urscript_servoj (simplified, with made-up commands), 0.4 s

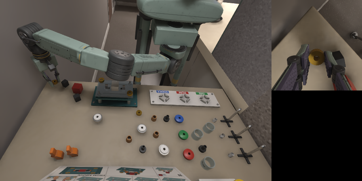R joints 44 110 93 70 70 94 -158, 333 -601 50, 0 0 -100, -70 71 0, 26. Torso joints 577. Base. Camera 862 -238 571, -68 8 -73, 2 100 9
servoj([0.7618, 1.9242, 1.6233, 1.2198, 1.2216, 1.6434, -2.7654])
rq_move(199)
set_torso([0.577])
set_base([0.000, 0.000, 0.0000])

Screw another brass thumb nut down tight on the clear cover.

servoj([0.5067, 2.0099, 1.5014, 1.4567, 1.1377, 1.6813, -2.7141])
rq_move(211)
set_base([0.000, 0.000, 0.0001])
